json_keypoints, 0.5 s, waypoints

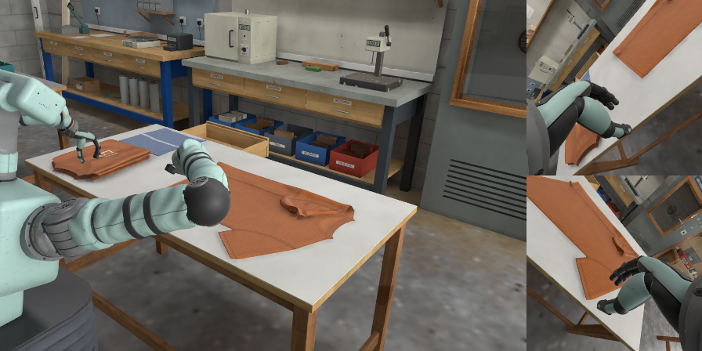R 500 -268 986, 0 0 -100, 100 -2 0, 41, tips 13 12 105, 18 66 105, 3 66 105. L 505 297 987, 0 0 -100, -100 0 0, 41, tips 13 -13 105, 18 -66 105, 4 -66 105. Base. Camera -353 -1010 1575, 76 51 -40, 57 -82 3
{"right": {"points": [500.2, -268.3, 1106.4, 469.5, -267.6, 986.5, 530.5, -268.9, 986.3], "thumb": [12.6, 12.4, 104.5], "index": [17.7, 66.1, 105.3], "middle": [3.1, 66.0, 105.3]}, "left": {"points": [504.7, 297.5, 1107.2, 474.3, 297.2, 987.2, 535.1, 297.0, 987.2], "thumb": [12.9, -12.7, 104.8], "index": [17.5, -66.1, 105.5], "middle": [3.5, -66.1, 105.3]}, "base": [0.0, 0.0, 0.000]}

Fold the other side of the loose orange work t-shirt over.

{"right": {"points": [527.4, -266.8, 1069.6, 504.4, -261.4, 949.0, 555.8, -274.9, 950.3], "thumb": [12.9, 18.8, 104.4], "index": [17.7, 61.7, 105.1], "middle": [3.1, 62.9, 105.3]}, "left": {"points": [581.3, 255.2, 1070.3, 554.2, 254.9, 950.2, 608.6, 254.7, 950.3], "thumb": [13.0, -16.1, 104.8], "index": [17.5, -63.5, 105.5], "middle": [3.6, -63.0, 105.3]}, "base": [-0.1, 0.8, 0.000]}
